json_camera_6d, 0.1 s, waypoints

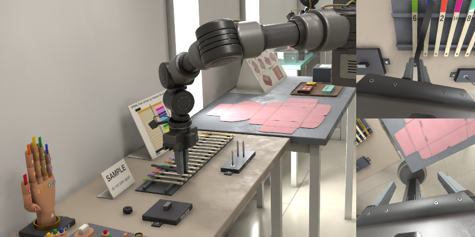R 475 -234 2050, 5 96 28, 61 -25 75, 110. L 13 148 1655, 6 96 28, 61 -25 75, 11. Camera 665, -6 -96 -28
{"right": {"position": [0.475, -0.234, 2.050], "rotation": [-0.789, -0.128, 0.601, 0.612, -0.251, 0.750], "gripper": 0.110}, "left": {"position": [0.013, 0.148, 1.655], "rotation": [-0.793, -0.127, 0.596, 0.607, -0.253, 0.754], "gripper": 0.011}}

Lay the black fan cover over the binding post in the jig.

{"right": {"position": [0.476, -0.234, 2.051], "rotation": [-0.789, -0.127, 0.601, 0.612, -0.250, 0.750], "gripper": 0.110}, "left": {"position": [0.072, 0.106, 1.700], "rotation": [-0.381, -0.233, 0.895, 0.923, -0.152, 0.354], "gripper": 0.000}}
